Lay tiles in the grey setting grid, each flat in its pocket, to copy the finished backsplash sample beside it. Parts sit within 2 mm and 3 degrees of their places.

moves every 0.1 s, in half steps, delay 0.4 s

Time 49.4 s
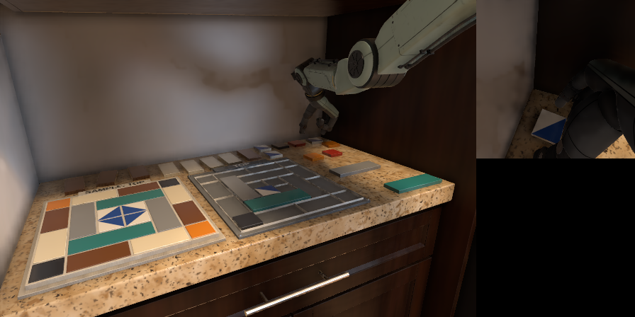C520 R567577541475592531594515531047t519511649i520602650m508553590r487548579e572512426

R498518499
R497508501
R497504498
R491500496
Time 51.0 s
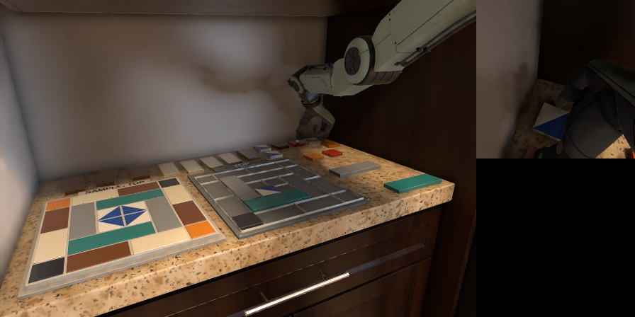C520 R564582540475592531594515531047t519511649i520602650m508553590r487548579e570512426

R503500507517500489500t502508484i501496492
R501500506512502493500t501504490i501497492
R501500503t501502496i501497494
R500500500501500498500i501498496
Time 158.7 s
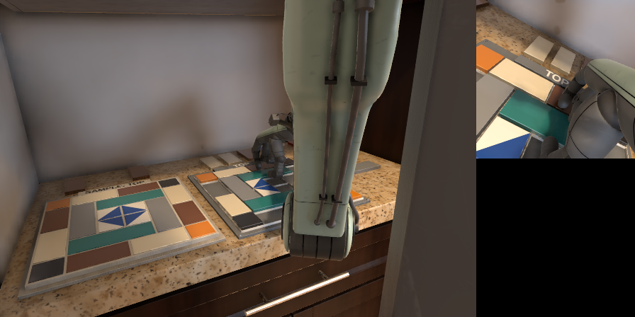C520 R514584456480598497458495591031t521522631i521591632m508552586r486548577e527567356

R522496595498500499500m500500501
R521498595498500499500
R519498589499502497500
R518500582
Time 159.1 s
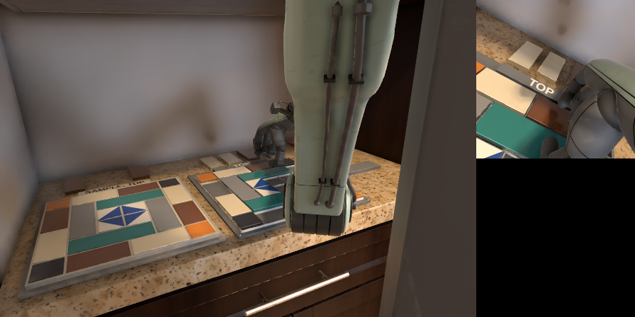C520 R517580468480598494458497591031t521522631i521591632m508552589r486548579e530558371

R515502574
R515506565501502498500
R510508552
R507510535
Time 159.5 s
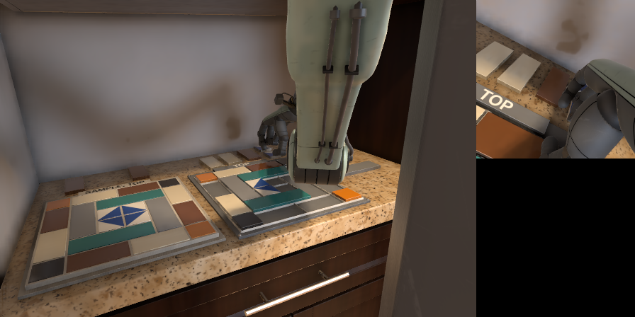C520 R521580489481598491458500591031t521522631i521591632m508552589r486548579e533543388

R505508518
R501504507
hold
hold
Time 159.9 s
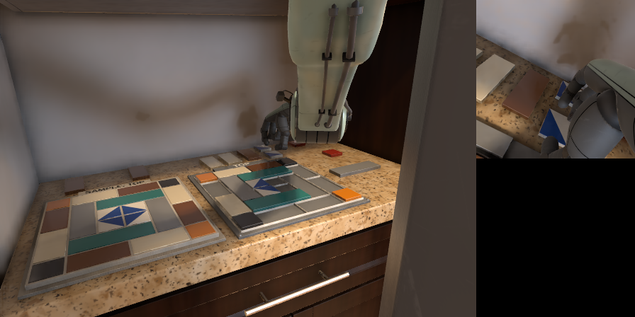C520 R524582502481598491458501591031t521522631i521591632m508552589r486548579e535531398

R500500500
R500508500
R501518498
R501524498
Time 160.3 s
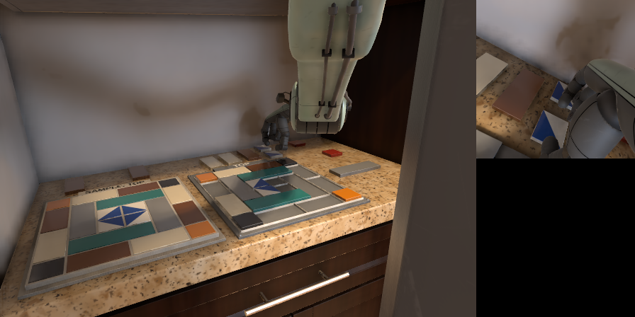C520 R525582503482598492459500591031t521522631i521591632m508552589r486548579e535530398

R500522500
R498516499t501503498i501497498
R498508499t501505498i501495498
hold
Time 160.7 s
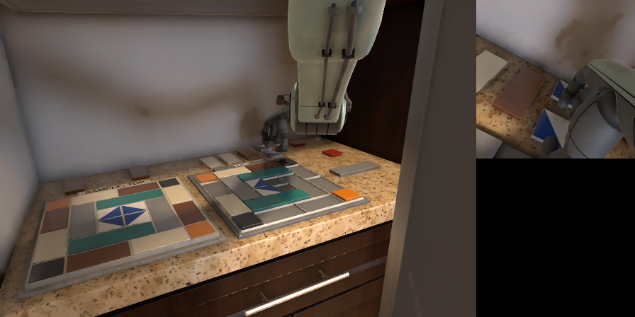C520 R525585503482598492459500591031t521522631i521591632m508552589r486548579e535531398

Ri500496500
R500500500t500498501i500498500
Rt500500501i501496499m500500499r500500499
Rt500505499i501493497m500500496r500500497
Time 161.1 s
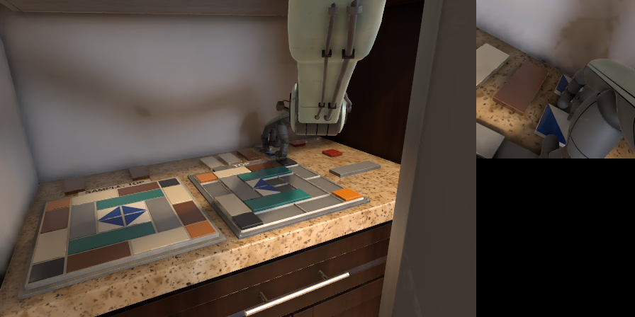C520 R525588503482598492459500591025t522525629i522587631m508552589r486548579e535531398

Rt500509498i501491496r500500496
Rm500500496
R500494500t501512496i502488497m500500496r500500497
R500484500m500500496r500500497
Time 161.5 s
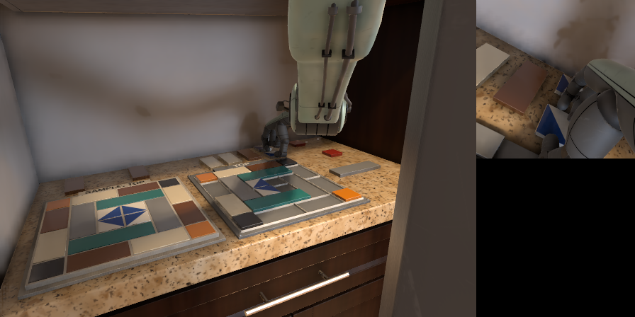C520 R525588503482598492459500591025t522524630i523585630m508552588r486548578e535531398

R501476494500504500500m500500496r500501497
R501472480498514499500m500500496r500501497
R501472467497520501500
R498480459497524501500i502488495m500500497r500501497
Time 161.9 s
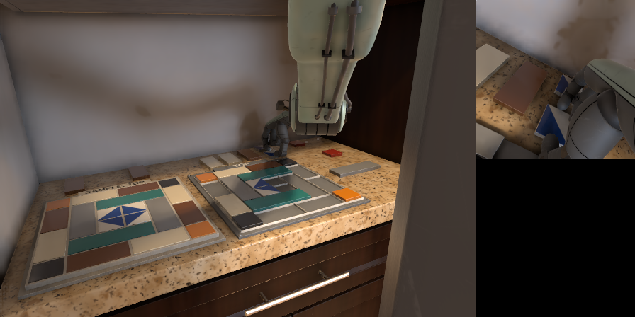C520 R525587503482598492459500591025t522525630i523585631m508553582r486548574e535531398

R499490453497528501500
R500494449495532502500m500501498r500501498
R501496443495538502500
R500498436496540503500m500501499r500502499
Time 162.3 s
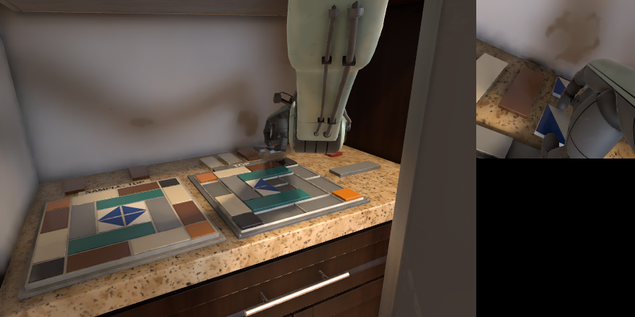C520 R525581497480598494472501596025t522525630i523585631m508553578r486550570e533542390

R499500428496544505500
R500500427494546504500
R501500425494546504500
R501500425496546505500
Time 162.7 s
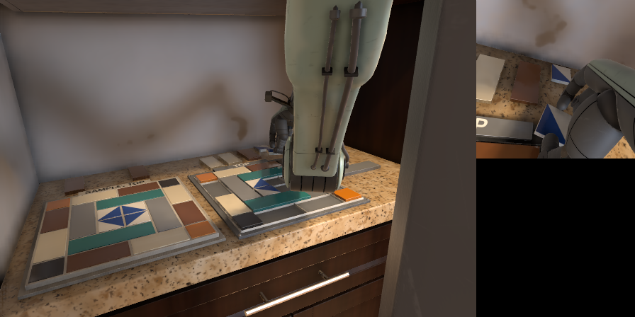C520 R525580484477597498500502600025t522525630i523585631m508554576r486551568e529555376

R501502425496548505500
R501502425496548505500
R499502424496546505500
R499500424496546505500
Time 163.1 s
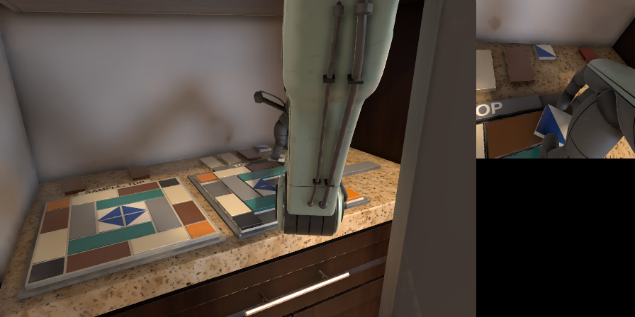C520 R525580468474596504535505593025t522525630i523585631m508554576r486552568e524565360

R501502425496548505500
R501504425496546503500
R499504433498542504500
R500504445498536504500
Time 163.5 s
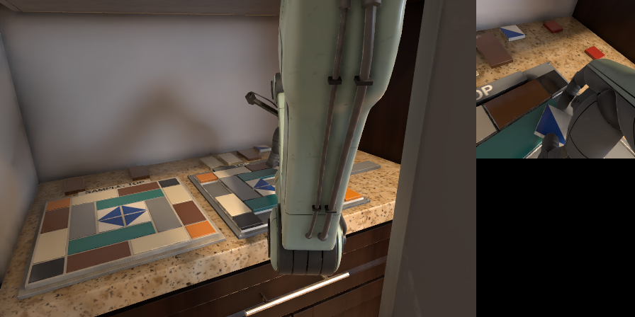C520 R525580451473595513566509574025t522525630i523585631m508554576r486552568e520571347

R500506458498526504500
R500508473497516501500
R500504487497508501500
hold
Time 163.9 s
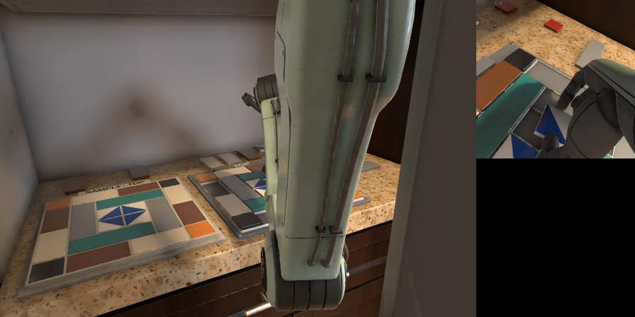C520 R525580437476595521586511549025t522525630i523585631m508554576r486552568e517574336

hold
R502506501
R502512501500502500500
R500514500
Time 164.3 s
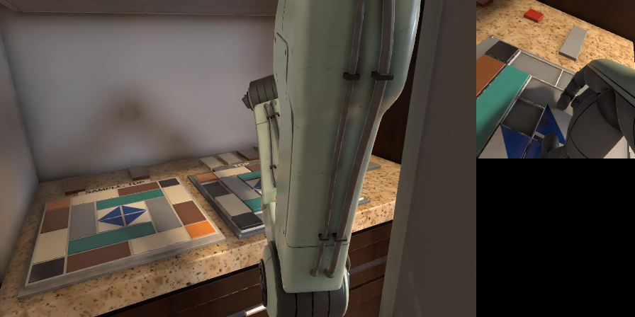C520 R525581433476595522590513542025t522525630i523585631m508554576r486552568e517574333

R500514500
R500512500
R500508500
R500504500
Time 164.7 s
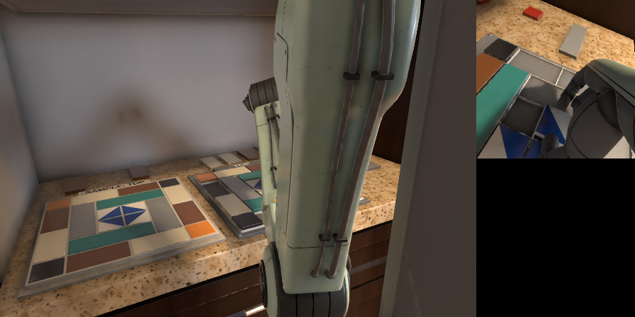C520 R525583433476595522590513541025t522525630i523585631m508554576r486552568e517574332

R501504498
R504504497
R506504496501500498500t501509497i501491497
R502506496506500487500t500503499i500497499
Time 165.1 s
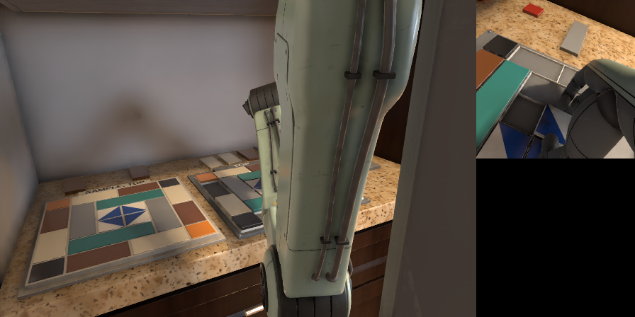C520 R525585433476595522590513541026t522525630i523585631m508554576r486552568e517574331

R497504496510500480500t499500500i500501500
R496500498507500486500t500499500
Ri500501500
Rt500498500i500502500
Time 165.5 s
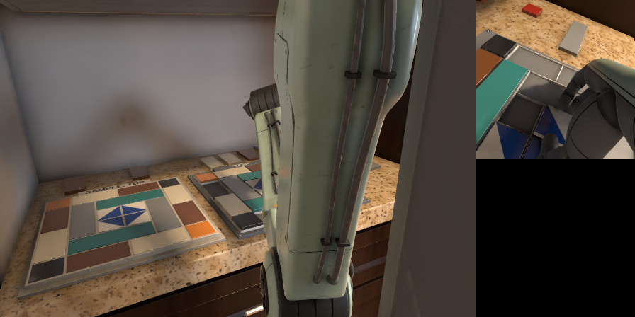C520 R526586432481595524591508542026t523524630i523585631m508554576r486552568e517575329

Rt499495502i500504500
Rt497494504i499504500
Rt497493504
Rt497494504
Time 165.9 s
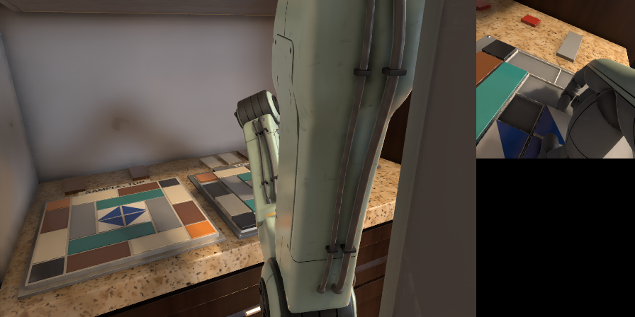C520 R526586432486595527591501542027t523524630i523586631m508554576r486552568e517575326

R497500501t496493503i500501500
R497490501
R486482511t497493502
R469478532499500497500t501498500i500501501m500500501r500499501
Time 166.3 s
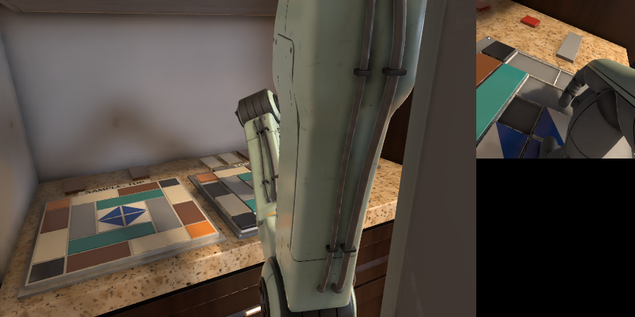C520 R526585432486595527591501542031t522521632i522590631m508554576r486552568e517575327

R453480551t503505497m500499506r500498505
R440488564496498498500t503506496m500500507r500497508
R433494574496496498500t501505497i499499500m500500507r500497508
R429498577496498498500m500500507r500499506
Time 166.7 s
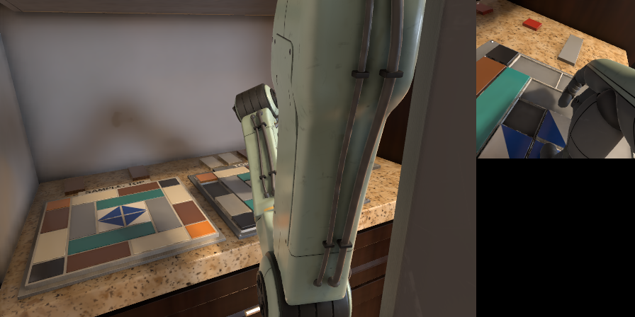C520 R523582436487595527591501542039t519515635i522591631m508554576r486552568e515574332

R427498576496498498500m500499506r500500504
R427498578496498498500
R427498578496498498500m500500502
R427500576498498499500
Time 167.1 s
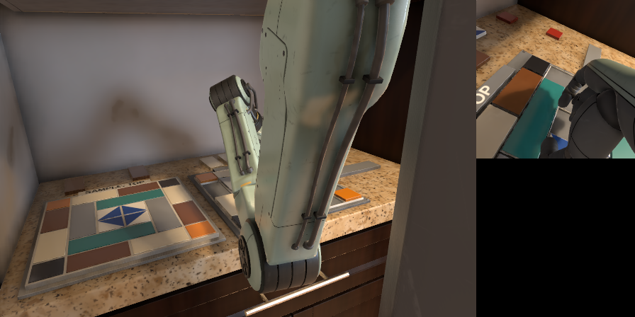C520 R508580451488596524590500543032t521521631i521591632m508553585r486548577e509569349

R429500577498498499500
R430500575498498499500
R437502565498498499500
R449506555498498499500
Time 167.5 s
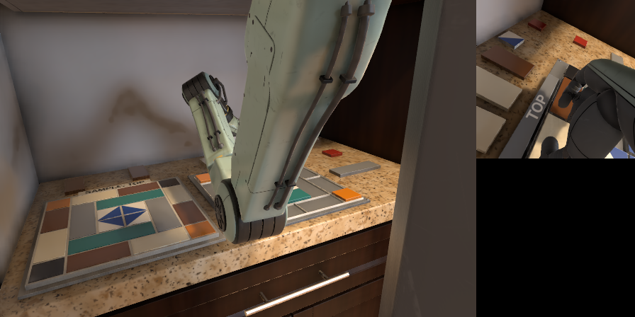C520 R492580468490597521590500544031t521521631i521591632m508553589r486549579e499560366

R462508542
R478508527
R489508514
hold
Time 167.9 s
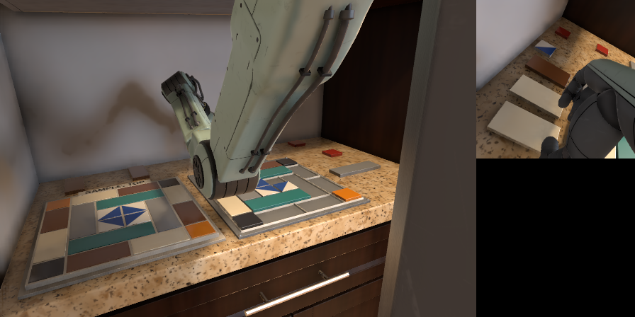C520 R478581483492598518589500545031t521521631i521591632m508553589r486549579e490548379

hold
hold
R502512501
R500524500
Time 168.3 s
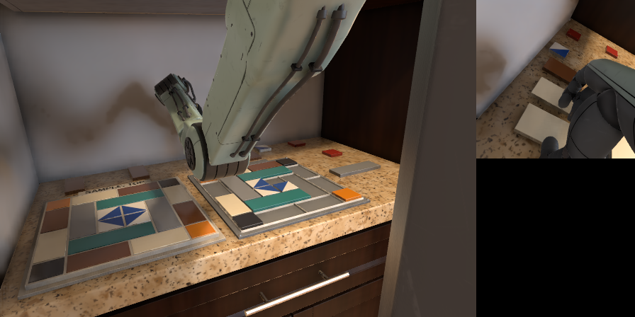C520 R474583487491598518589500545031t521521631i521591632m508553589r486549579e488545382

R500526500
R500520500t501502498i501498499
R500512500t501505498i501495499
R500506500
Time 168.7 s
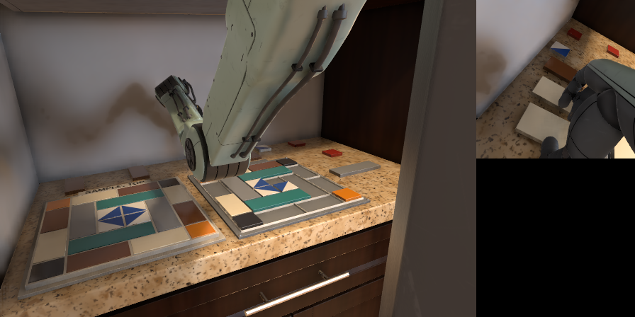C520 R474585487491598518589500545031t521521631i521591632m508553589r486549579e489545382

Ri500497499
Rt500497501
Rt500501500i501496498m500500499r500500499
Rt500503500i501494499m500500496r500500497
